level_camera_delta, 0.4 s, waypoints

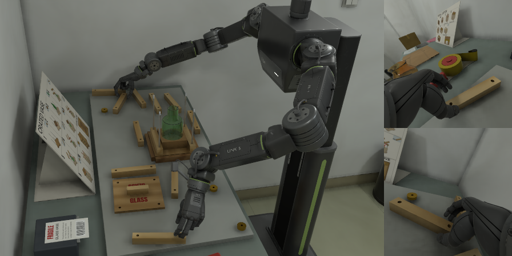R -263 907 1705, -18 92 -34, -97 -13 18, 36, tips 12 15 104, 20 64 105, 5 64 105, -9 34 56, -18 33 50. L 6 874 873, -35 93 -2, -6 0 100, 36, tips 12 -15 105, 20 -63 106, 5 -64 106, -9 -34 56, -18 -32 50. Base. Camera 1788, 3 53 85, 100 -5 0

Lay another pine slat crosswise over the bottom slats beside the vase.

R500502500500500500492t500505500i500496500m500495500r500500500l499500499 L500500500500500500501t500500500i500499500m500500500r500500499l500500500 B500500500
